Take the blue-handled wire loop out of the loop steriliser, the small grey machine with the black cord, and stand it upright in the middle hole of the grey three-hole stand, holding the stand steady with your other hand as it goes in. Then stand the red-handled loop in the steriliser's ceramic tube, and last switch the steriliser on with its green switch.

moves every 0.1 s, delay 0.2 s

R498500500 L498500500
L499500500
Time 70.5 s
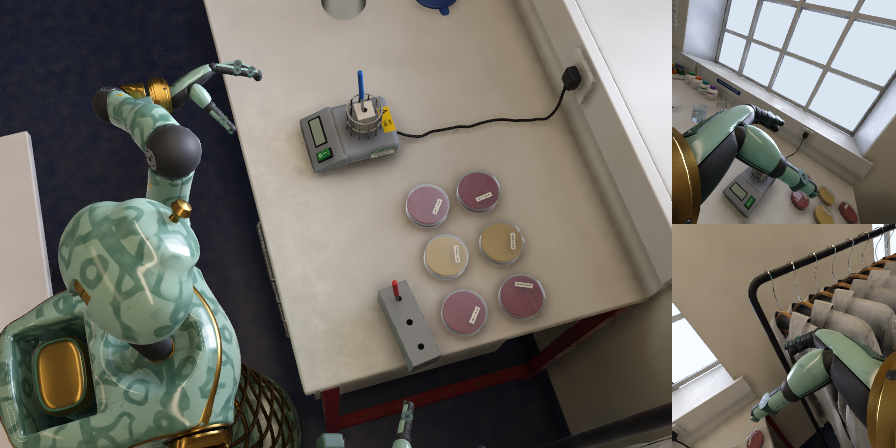C569 R530731272554535577583496444081t513490603i518589604m503590605e475755214 L462756403589531466461511409081t513510603i518411604m503411605e443722363

L500502501499501500500
L503504503498502501500
L506506504498503503500
R499500501 L509509506497504504500e502502505
L511511507496505504500e500502507
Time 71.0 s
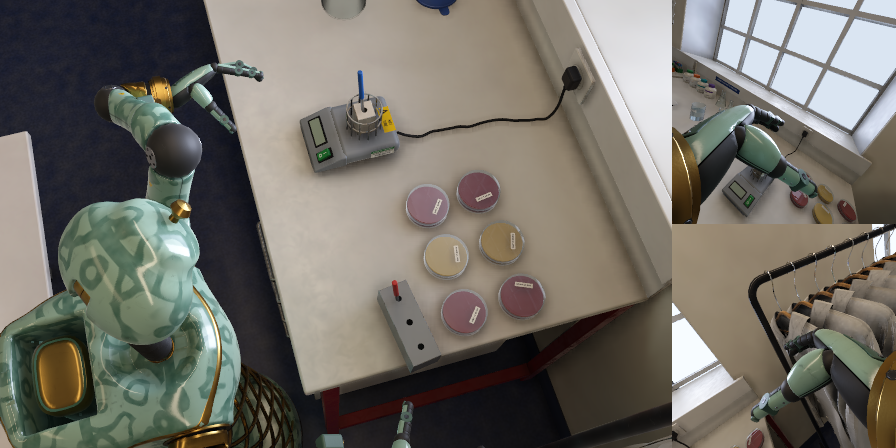C569 R529731272554535577583496444081t513490603i518589604m503590605e475755214 L463757404587532463459508409081t513510603i518411604m503411605e444723365

L514513507496506504500e502503509
L518515507495508504500e504505511
L522516507495509504500e504506512
L526517506495509504500e505506512
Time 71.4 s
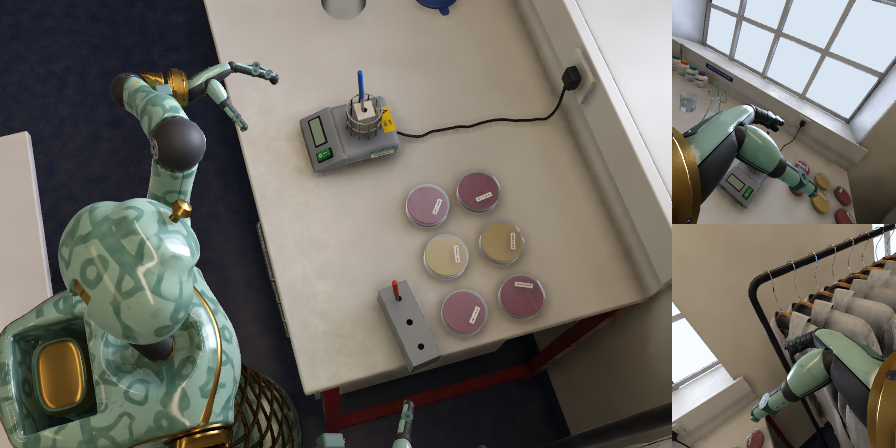C569 R530731272554535577583496444081t513490603i518589604m503590605e475755214 L469762406581535454450500413081t513510603i518411604m503411605e445724369

L530518504495509503500e505507513
L534518503495510502500e505508515
L539516500495511501500e505509515
L542513497495510499500e505510515
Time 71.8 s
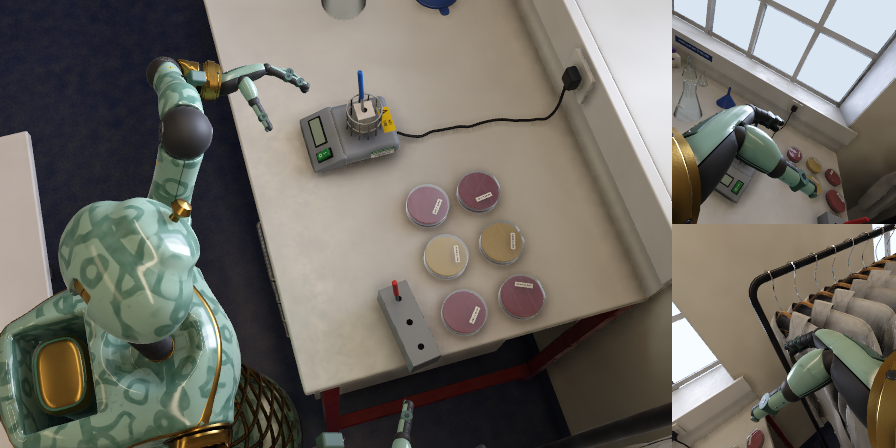C569 R530731273554535577583496444081t513490603i518589604m503590605e475755214 L482770408571534439438490422081t513510603i518411604m503411605e447727375

L545509494494509496500e505511515
L548504491494509494500e505512516
L550497489494508492500e504513516
L550490488493505489500e503513516
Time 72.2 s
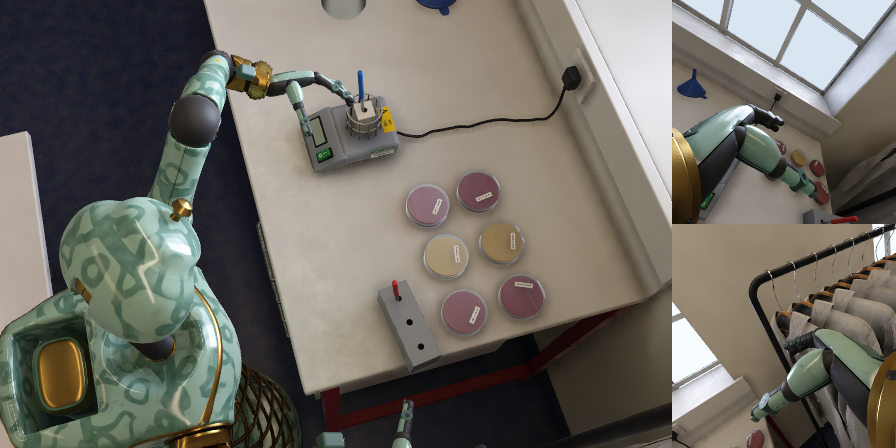C569 R530731273554535577583496444081t513490603i518589604m503590605e475755214 L501775406561526425426486434081t513510603i518411604m503411605e449732382

L547484489493502487500e501514516
L543481493493497486500e499515517
L537482499492491486500e495517519
L530486506492487489500e492519521
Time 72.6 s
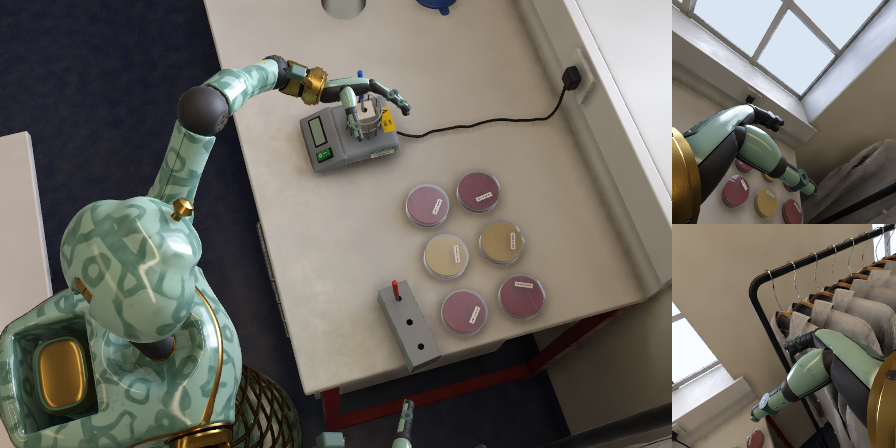C569 R530731273554535577583496444081t513490603i518589604m503590605e475755214 L523770401558509419420493441081t513510603i518411604m503411605e449738389

L522492511492484493500e488521522
L515498512493483498500e485522522
L509501508493486503500e483523520
L503499503494491507500e482524518
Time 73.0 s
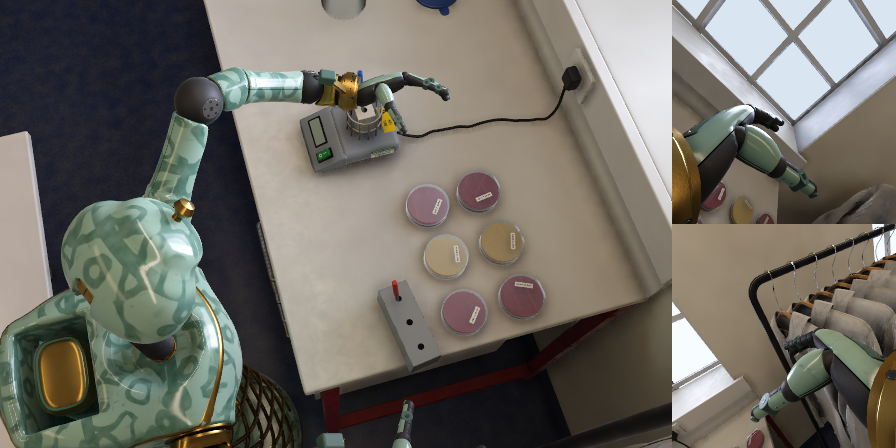C569 R530731273554535577583496444081t513490603i518589604m503590605e475755214 L536765404573490433432495427081t513510603i518411604m503410605e443746398

R499500499 L496496496497496508500e482523515
L490493490503501508500e482522512
L486493486512506508500
L482497485522509508500
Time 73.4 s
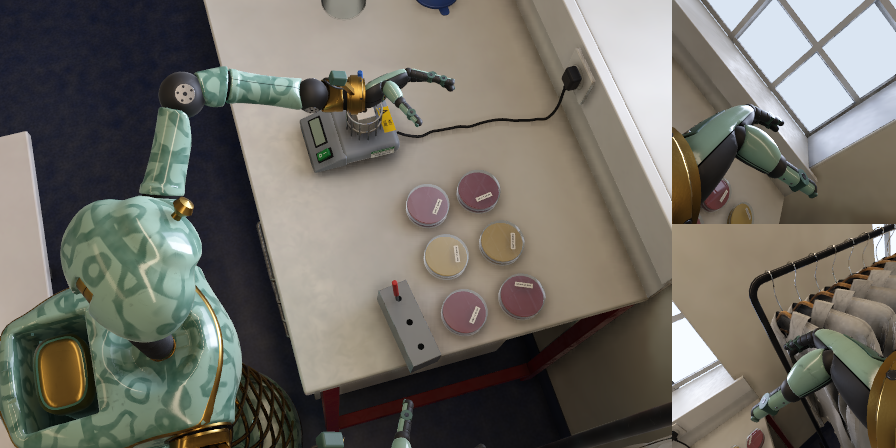C569 R530731273554535577583496444081t513490603i518589604m503590605e475755214 L538764406581494442442484420081t513510603i518411604m503410605e434756405

L478501489531508508500e485520506
L477504496537507508500e487517504
L476507506541504507500e488515503
L476508515543501508500e488513502
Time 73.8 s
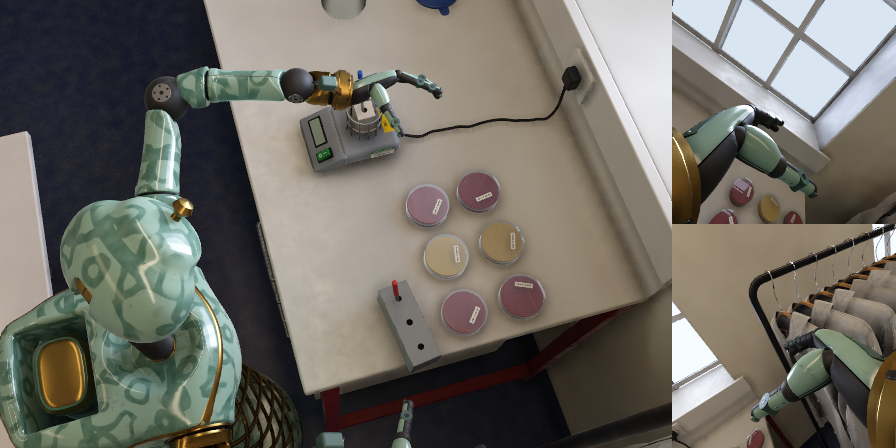C569 R530731273554535577583496444081t513490603i518589604m503590605e475755214 L530764401573527437434506425081t513510603i518411604m503411605e427765408

L475506523542497509500e490510501
L474503528539495509500e490509501
L473501531535494509500e491508500
L473499531530492510500
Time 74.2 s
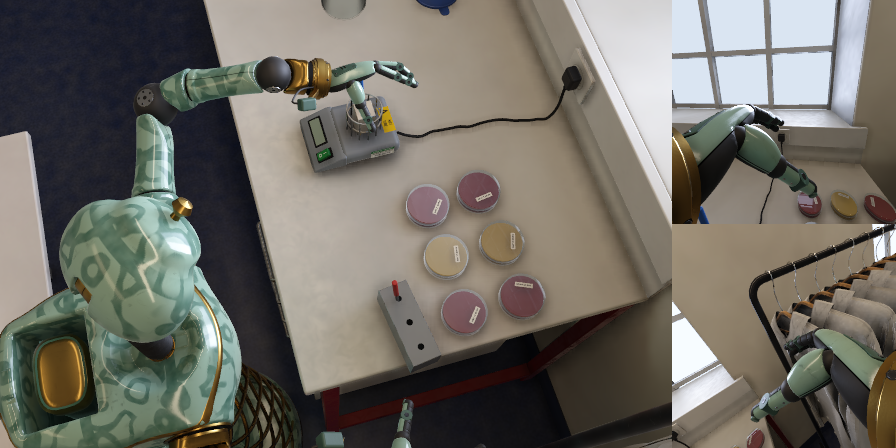C569 R530731273554535577583496444081t513490603i518589604m503590605e475755214 L519768411567567468431541440081t513510603i518411604m503410605e421771409

L473497529525491509500
L475496526521492508500
L477496522517493508500
L481496517513493506500
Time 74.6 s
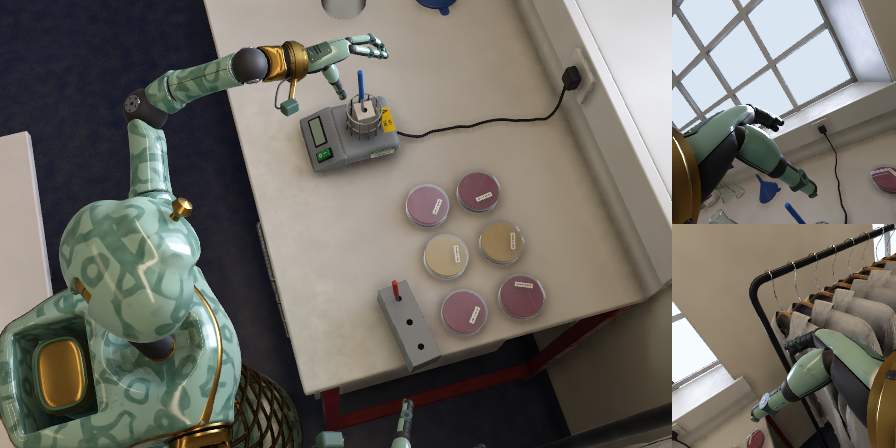C569 R529731273554535577583496444081t513490603i518589604m503590605e475755214 L507768426558581508431555453081t513510603i518411604m503410605e417774408

L485497511510494504500
L491497506506497503500
L496498502
hold
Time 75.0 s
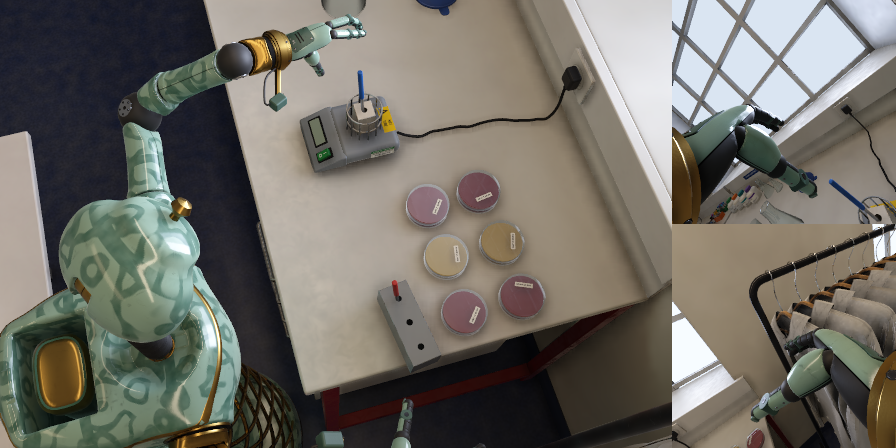C569 R529731273554535577583496444081t513490603i518589604m503590605e475755214 L500767434550582528430558458081t513510603i518411604m503410605e415775408

L499500498
hold
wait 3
L498499497
hold
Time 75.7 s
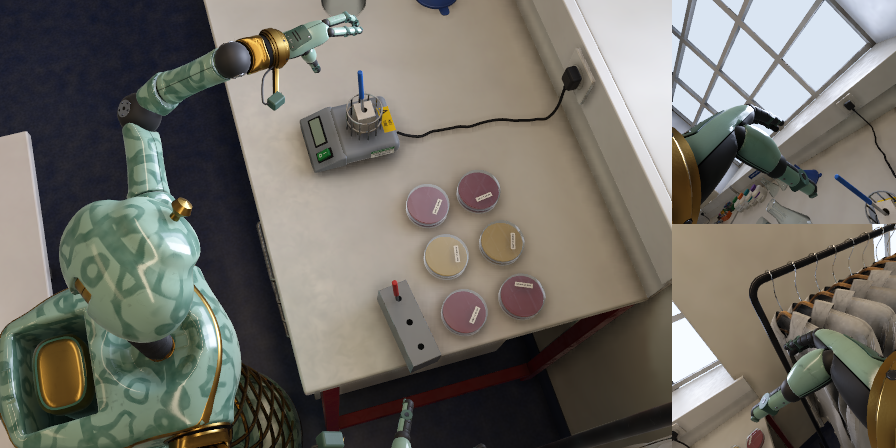C569 R530731273554536577583496444081t513490603i518589604m503590605e475755214 L499767435549582529430557458081t513510603i518411604m503410605e415775408

hold
R500507501498498500500t500501501i500499501m500498500 L500501499t500499500i500501500m500502500
R501516505496496500500t500505501i500495501m500495500 L501502500500500501500t500490501i500510501m500510500
R502527511494493501500t500504501i500495501 L502503500t500489501i500513501m500512500
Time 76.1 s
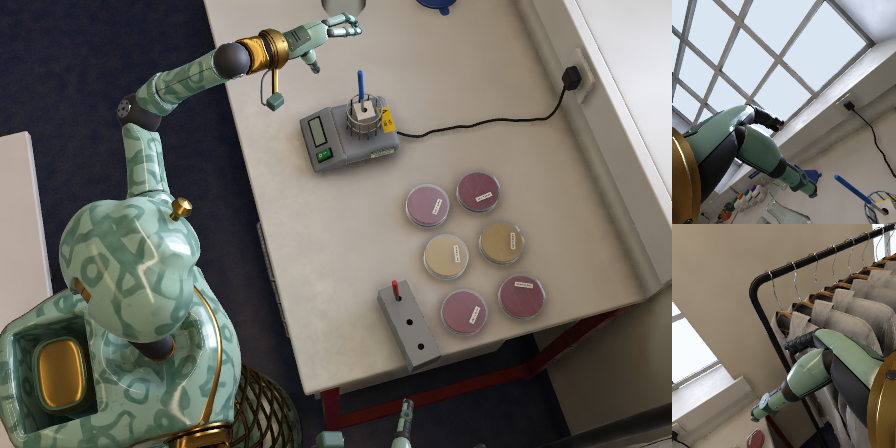C569 R530731273553536577583496444081t513490603i518589604m503590605e475756214 L499767434549582529430557458081t513510603i518411604m503411605e415775408

R503537515491490501500t500505501i500499500m500499500 L503504501499500501500t500486501i500513501m500512500
R504544518489488501500t500508501i500499500m500499500 L504505502498501501500t500488500i500512500m500512500
R505548519488488502500t500502501i500504499 L504507502498501501500t500488500i500511500m500512500
R504549519487488502500t500504501i500503499m500497500 L505509503498501502500t500488500i500510500m500512500
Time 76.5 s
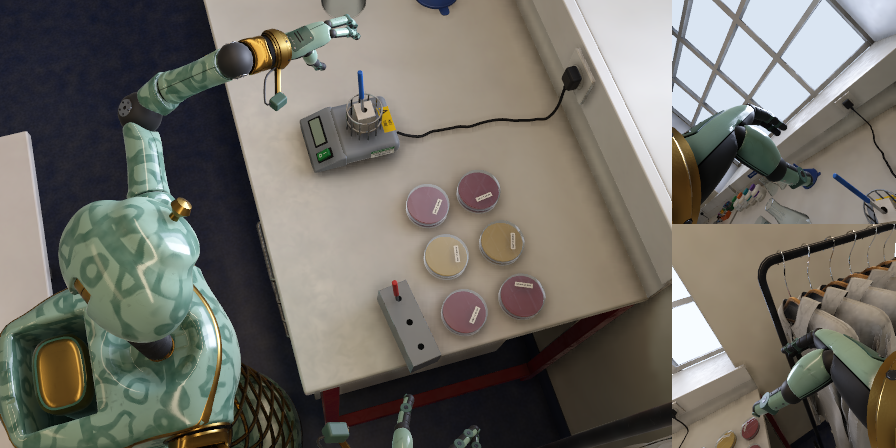C569 R531747280542547578590490458075t513496605i518581607m503586605e475761212 L501769435548583527428555457057t513496605i518427606m504425605e416774408

R504548520487487502500t500497499i500502499m500498500 L506511504498502502500t500498500i500500499m500501500
R504548520488487502500i500501499m500499500 L506513504498502502500t500494499i500503499m500501499
R504548520488488502500 L506514504497502503500t500497500i500505500m500505500
R504548520488488502500 L505515504497502503500i500505500m500505500
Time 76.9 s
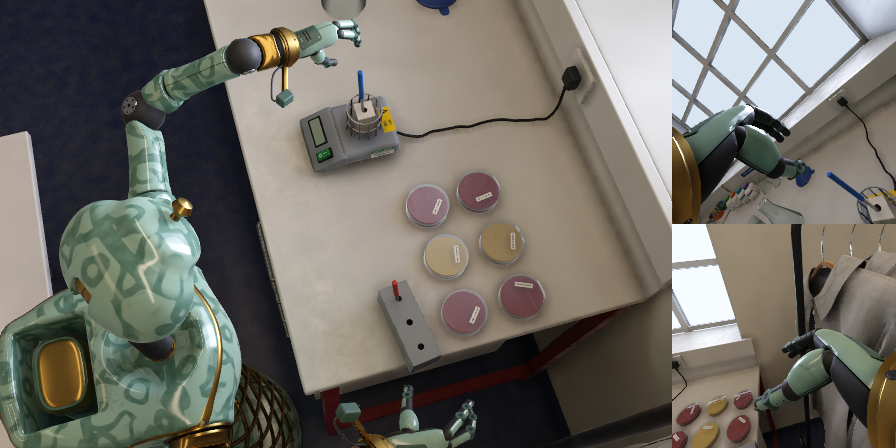C569 R533769290525563574597487478074t513497605i518582606m503583605e478764213 L504774437546586523426552457041t513487605i518434605m504433605e417773408

R505548520488487501500t500499500 L504516504497502503500t500497500i500504500m500504500
R505548521488487501500 L504516504497502503500i500501500m500500499
R504548521488488502500e525502521 L504516503497502502500t500493499i500504500m500501500
R504548520488488502500e526505525 L502515502498501502500t500499500i500501500
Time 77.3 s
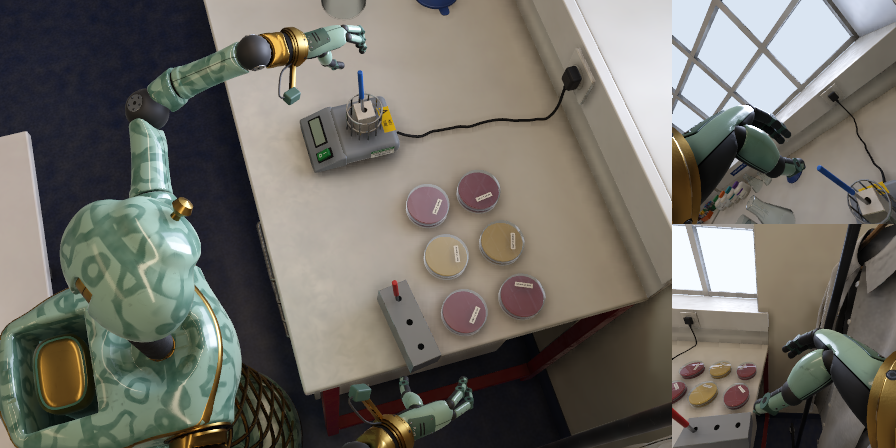C569 R535789298512575566599487497076t513495604i518583605m503583605e486763219 L506780439543589518422546457032t513483604i518439605m504438605e419773409

R504548520488488501500 L501514502498501502500t500496499i500503499m500502500
R504548521488487501500 L500511501498501502500t500502500i500498500m500501500
R504548521488487501500 L500509500498501502500
R504545519488489501500 L500508500t500503501
